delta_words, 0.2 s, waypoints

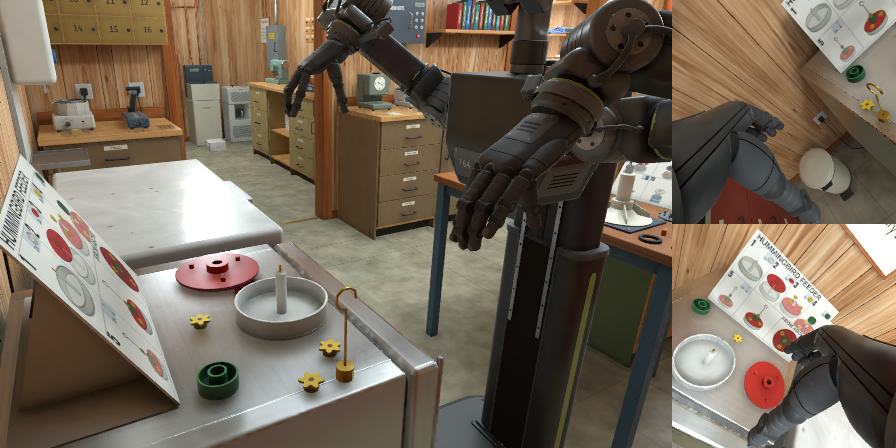R -29 108 863, 0 100 0, -90 0 -43, 81, tips 13 -10 103, 18 89 104, 3 89 105, -11 90 102, -24 88 86. L 168 175 463, 0 100 0, 90 0 43, 81, tips 13 10 103, 18 -89 104, 3 -90 105, -11 -90 102, -24 -88 86. Base. Camera 443, 0 35 94, 100 -1 0

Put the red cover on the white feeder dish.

hold
